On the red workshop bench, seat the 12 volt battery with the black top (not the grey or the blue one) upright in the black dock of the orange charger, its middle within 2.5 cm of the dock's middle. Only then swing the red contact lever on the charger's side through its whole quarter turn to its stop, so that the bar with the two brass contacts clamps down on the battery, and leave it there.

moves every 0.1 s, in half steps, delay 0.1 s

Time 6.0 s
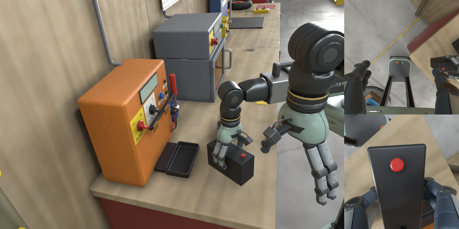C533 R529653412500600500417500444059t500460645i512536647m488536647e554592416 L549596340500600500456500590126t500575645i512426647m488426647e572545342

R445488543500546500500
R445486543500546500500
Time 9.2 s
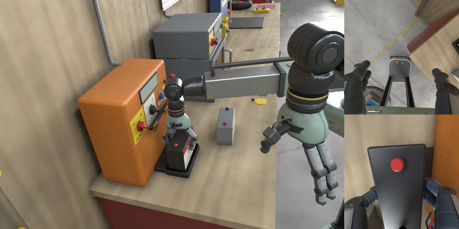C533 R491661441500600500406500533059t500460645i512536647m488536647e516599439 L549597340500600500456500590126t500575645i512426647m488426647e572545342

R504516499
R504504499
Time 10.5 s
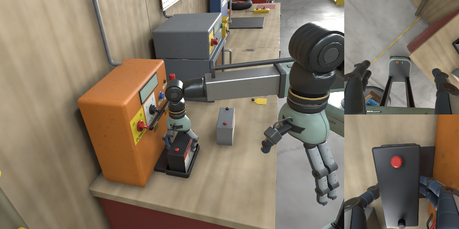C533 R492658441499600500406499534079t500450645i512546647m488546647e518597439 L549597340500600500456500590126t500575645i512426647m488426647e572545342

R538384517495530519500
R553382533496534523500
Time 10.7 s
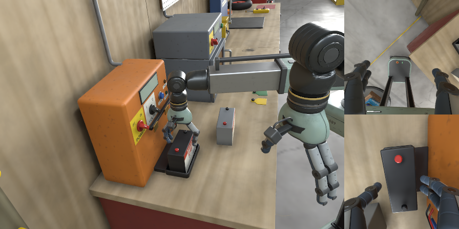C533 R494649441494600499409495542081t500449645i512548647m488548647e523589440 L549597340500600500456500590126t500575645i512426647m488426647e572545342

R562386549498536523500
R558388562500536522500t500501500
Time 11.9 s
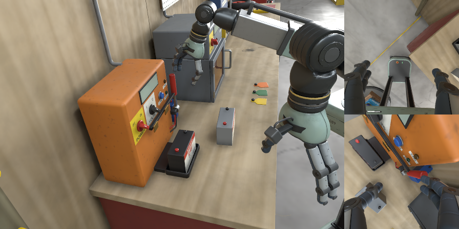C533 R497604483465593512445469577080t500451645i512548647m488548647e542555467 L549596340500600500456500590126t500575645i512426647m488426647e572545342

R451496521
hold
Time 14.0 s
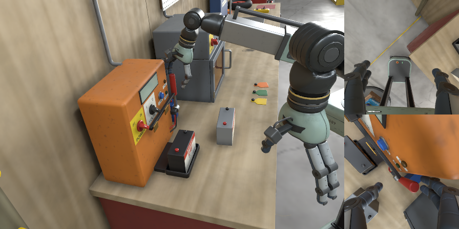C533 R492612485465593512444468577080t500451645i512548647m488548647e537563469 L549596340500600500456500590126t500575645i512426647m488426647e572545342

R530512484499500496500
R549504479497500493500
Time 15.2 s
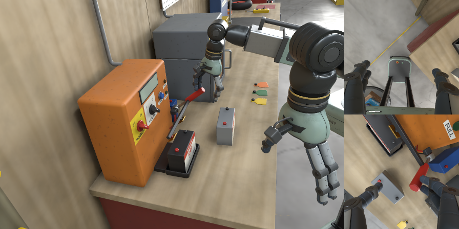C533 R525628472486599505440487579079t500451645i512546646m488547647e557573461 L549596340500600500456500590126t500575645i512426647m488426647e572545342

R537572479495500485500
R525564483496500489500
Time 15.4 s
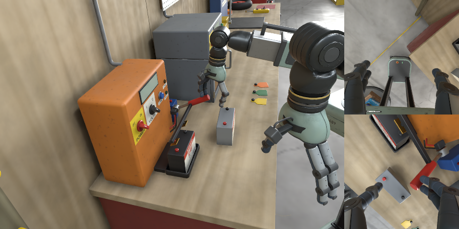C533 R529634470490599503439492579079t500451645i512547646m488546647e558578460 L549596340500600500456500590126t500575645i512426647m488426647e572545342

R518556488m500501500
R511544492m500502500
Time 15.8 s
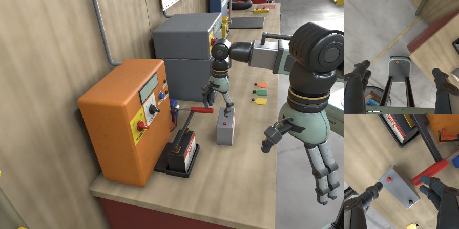C533 R531642469493600502439494579080t500451645i512548646m488547647e559584459 L549596340500600500456500590126t500575645i512426647m488426647e572545342

R502510498
hold
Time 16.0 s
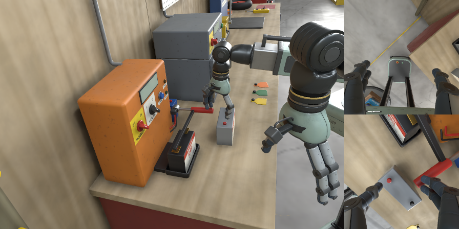C533 R531643469492600503439493579081t500451645i512549646m488549646e559584459 L550596340500600500456500590126t500575645i512426647m488426647e572545342

Ri500499501
hold
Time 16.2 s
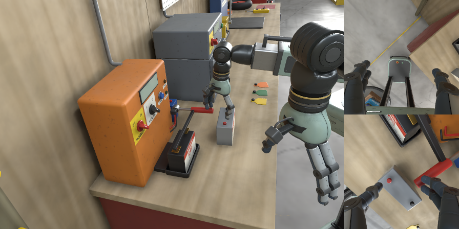C533 R531643469492600504439492579081t500451645i512549646m488549646e559584459 L549596340500600500456500590126t500575645i512426647m488426647e572545342

Rm500498501
R500494500
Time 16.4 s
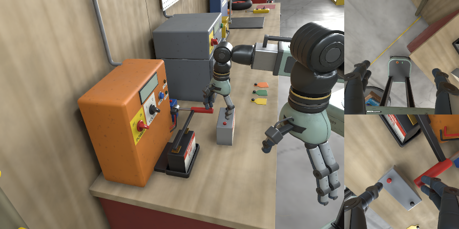C533 R531643469492600504439492579081t500451645i512549646m488549646e560585458 L550596340500600500456500590126t500575645i512426647m488426647e572545342

R498470500
R500442500
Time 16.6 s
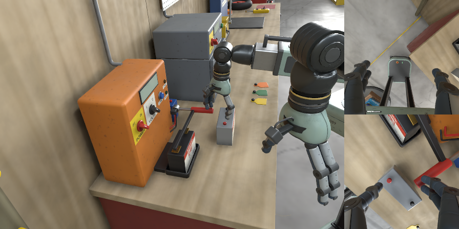C533 R531641469493600503439493579080t500451645i512548647m488548647e559584459 L549596340500600500456500590126t500575645i512426647m488426647e572545342

R504412499
R513400495
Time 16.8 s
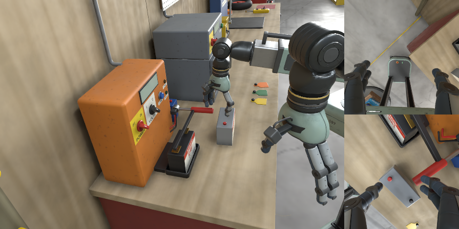C533 R531633469493600502439494579080t500451645i512548647m488547647e559579459 L549596340500600500456500590126t500575645i512426647m488426647e572545342

R523396492m500501500
R528404489
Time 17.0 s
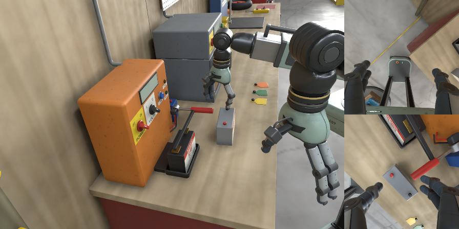C533 R533627468493600502439494579080t500451645i512548647m488547647e560572459 L549596340500600500456500590126t500575645i512426647m488426647e572545342

R530416488
R524438489
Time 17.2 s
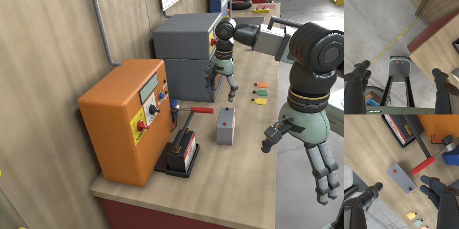C533 R535619467493600502439494579080t500451645i512548647m488548647e562566458 L549596340500600500456500590126t500575645i512426647m488426647e572545342

R515464493
hold
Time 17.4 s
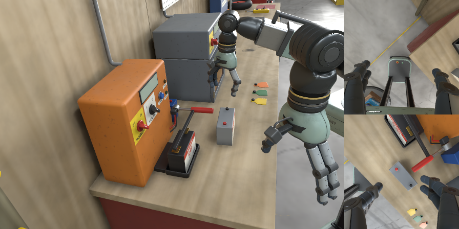C533 R537615467493600502439494579080t500451645i512548647m488548647e564563458 L549596340500600500456500590126t500575645i512426647m488426647e572545342

hold
hold
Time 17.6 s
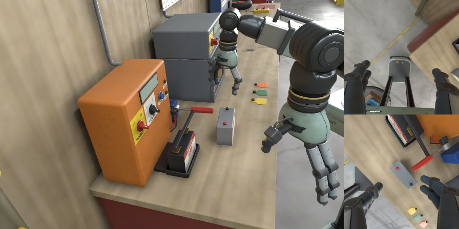C533 R537615467493600502439494579080t500451645i512548647m488548647e564562458 L549596340500600500456500590126t500575645i512426647m488426647e572545342

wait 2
R500498500
hold
R500500500
R500500500
hold
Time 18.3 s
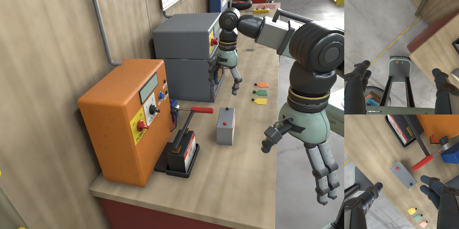C533 R537615467493600502439494579080t500451645i512548647m488548647e563563458 L549596340500600500456500590126t500575645i512426647m488426647e572545342

hold
hold
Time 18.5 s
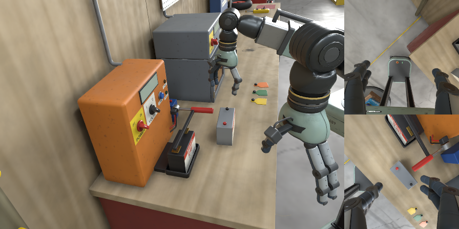C533 R537615467493600502439494579080t500451645i512548647m488548647e563563458 L549596340500600500456500590126t500575645i512426647m488426647e572545342

hold
hold
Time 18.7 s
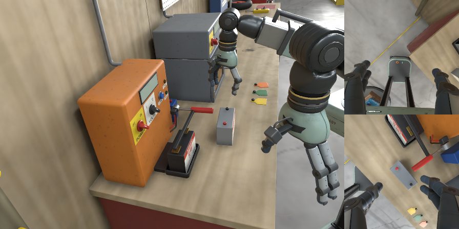C533 R537615467493600502439494579080t500451645i512548647m488548647e563563458 L549596340500600500456500590126t500575645i512426647m488426647e572545342

hold
hold
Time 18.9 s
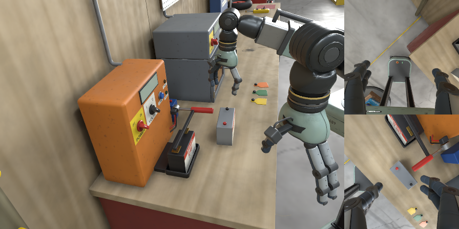C533 R537615467493600502439494579080t500451645i512548647m488548647e563563458 L549596340500600500456500590126t500575645i512426647m488426647e572545342

hold
hold
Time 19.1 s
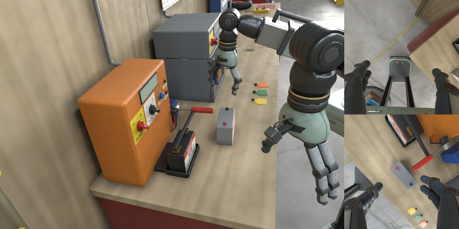C533 R537615467493600502439494579080t500451645i512548647m488548647e563563458 L549596340500600500456500590126t500575645i512426647m488426647e572545342

done
